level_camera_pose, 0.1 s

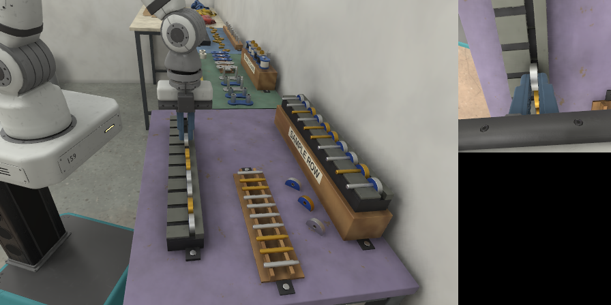R -77 340 558, 0 100 0, 99 0 16, 9. Camera 404, 4 57 82, 100 -7 0
R481585390500600500599500516009

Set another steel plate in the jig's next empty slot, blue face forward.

R481586389500600500599500516000
